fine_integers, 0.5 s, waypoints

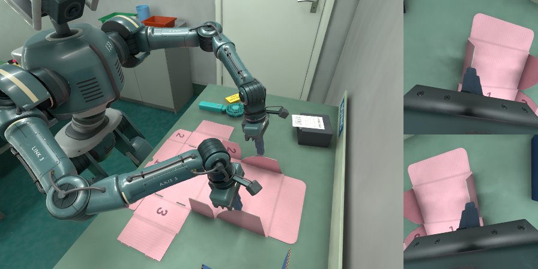R 608 -115 99, 27 11 -96, 2 -99 -11, 0. L 613 114 97, 26 -11 -96, -4 -99 11, 0. Base. Camera 700 -461 676, -35 66 -66, 90 42 -6
60820,-11539,9943,-30016,-128,-4140,0,61280,11411,9711,30037,-362,3982,0,0,0,0

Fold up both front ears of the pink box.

49240,-19736,8891,-31135,156,-1423,0,49744,19772,8823,31092,-92,1256,0,-4,4,1
